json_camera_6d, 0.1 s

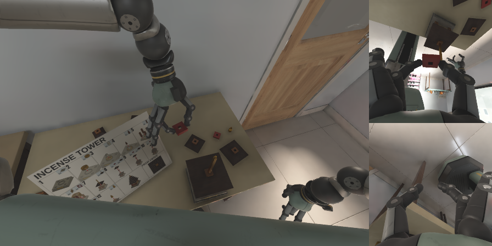R 437 340 658, -1 57 82, -36 76 -53, 30, tips 0 -25 145, 23 101 131, 0 23 146, -23 100 131. L -16 8 460, 23 81 54, 84 -44 30, 33, tips 0 26 145, 23 -93 136, 0 -24 146, -23 -92 137. Base. Camera 739, 0 -57 -82
{"right": {"position": [0.437, 0.340, 0.658], "rotation": [0.931, 0.303, -0.204, -0.365, 0.762, -0.535], "gripper": 0.030, "thumb": [0.000, -0.025, 0.145], "index": [0.023, 0.101, 0.131], "middle": [0.000, 0.023, 0.146], "ring": [-0.023, 0.100, 0.131]}, "left": {"position": [-0.016, 0.008, 0.460], "rotation": [-0.484, -0.385, 0.786, 0.845, -0.441, 0.304], "gripper": 0.033, "thumb": [0.000, 0.026, 0.145], "index": [0.023, -0.093, 0.136], "middle": [0.000, -0.024, 0.146], "ring": [-0.023, -0.092, 0.137]}, "base": [0.000, 0.000, 0.000]}

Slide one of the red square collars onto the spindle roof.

{"right": {"position": [0.437, 0.339, 0.658], "rotation": [0.931, 0.303, -0.205, -0.365, 0.762, -0.534], "gripper": 0.029, "thumb": [0.000, -0.024, 0.145], "index": [0.023, 0.103, 0.129], "middle": [0.000, 0.023, 0.146], "ring": [-0.023, 0.103, 0.128]}, "left": {"position": [0.038, 0.035, 0.438], "rotation": [-0.401, -0.437, 0.805, 0.896, -0.370, 0.246], "gripper": 0.018, "thumb": [0.000, 0.024, 0.145], "index": [0.023, -0.093, 0.137], "middle": [0.000, -0.021, 0.145], "ring": [-0.023, -0.093, 0.137]}, "base": [0.000, 0.000, 0.000]}
